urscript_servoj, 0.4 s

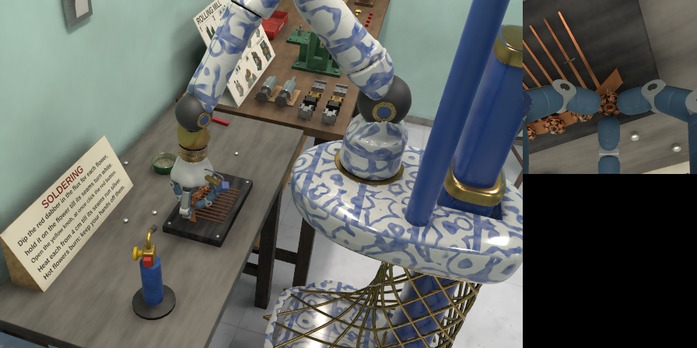R joints -7 36 27 118 -31 30 19, 419 206 47, 3 3 -100, 79 61 5, 16, tips 0 -17 132, 14 7 132, -13 7 132. Torso joints 542. Base. Camera 59 994 821, 20 -77 -61, -95 -30 6
servoj([-0.1154, 0.6343, 0.4792, 2.0599, -0.5491, 0.5232, 0.3288])
rq_move(227)
set_thumb([0.000, -0.017, 0.132])
set_index([0.014, 0.007, 0.132])
set_middle([-0.013, 0.007, 0.132])
set_torso([0.542])
set_base([0.000, 0.000, 0.0000])

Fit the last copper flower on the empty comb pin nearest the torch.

servoj([-0.1555, 0.6779, 0.4321, 2.0619, -0.5850, 0.4701, 0.3628])
rq_move(254)
set_thumb([0.000, -0.014, 0.130])
set_index([0.010, 0.006, 0.130])
set_middle([-0.011, 0.004, 0.130])
set_base([0.000, 0.000, -0.0001])
